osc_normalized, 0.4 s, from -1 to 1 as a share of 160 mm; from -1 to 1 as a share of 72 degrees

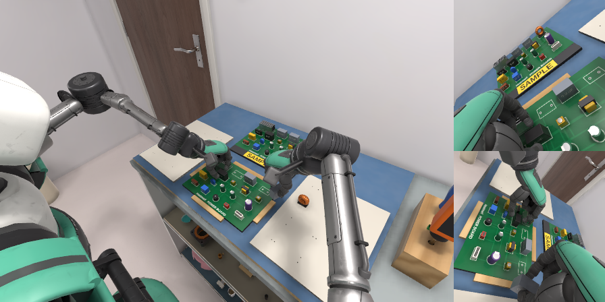R 534 -232 110, -1 -1 -100, 31 95 -1, 4, tips 15 34 124, 15 62 125, 7 45 63, -10 43 56, -22 42 51. L 526 -34 54, 4 0 -100, -100 0 -4, 14, tips 15 -27 124, 16 -70 125, 7 -44 66, -10 -43 58, -22 -41 52. Base. Camera 216 -425 551, 51 57 -64, 69 -72 -10

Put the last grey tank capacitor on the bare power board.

[0.079, 0.403, -0.005, 0.012, -0.009, -0.379, 1.00, 0.000, 0.000, 0.000, 0.000, 0.000, 0.000, 0.000, 0.000, 0.000, 0.000, 0.000, 0.000, 0.000, 0.000, 0.000, -0.091, 0.186, 0.554, -0.003, 0.004, 0.000, 0.65, 0.000, 0.000, 0.000, 0.000, 0.016, 0.000, 0.000, 0.000, 0.030, 0.000, 0.012, 0.031, 0.006, 0.004, 0.033, 0.000, 0.000, 0.000]
